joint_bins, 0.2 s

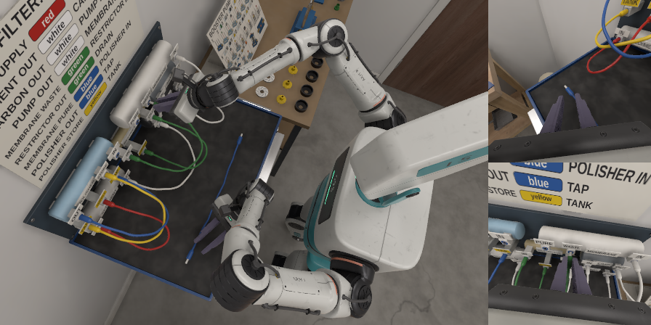R joints 125 13 -113 78 84 -63 -111, 669 -51 227, 71 0 -70, 0 -100 0, 12. L joints 126 16 -131 126 85 -89 -23, 415 240 47, 38 60 -71, 85 -53 0, 28. Torso joints 392. Base. Camera 342 349 1030, 5 -38 -92, -93 -36 10

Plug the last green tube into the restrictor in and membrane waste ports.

126 126 129 123 129 128 125 1 128 128 128 128 128 128 128 58 128 128 128 128
